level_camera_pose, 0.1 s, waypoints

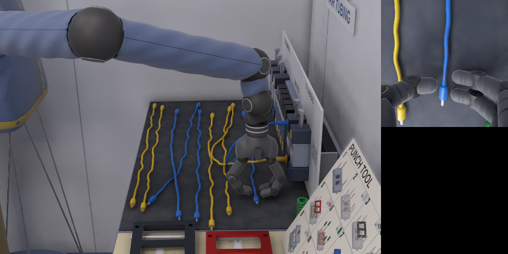R 154 807 1379, 0 100 -4, 100 0 0, 20, tips 0 -22 158, 15 21 160, -15 21 160. Base. Camera 821, -1 40 92, 100 3 0
R539702595500600496600500500020t500500500i500500500m500500500 B500500500

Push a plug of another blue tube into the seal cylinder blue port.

R539703595500600496600500500020
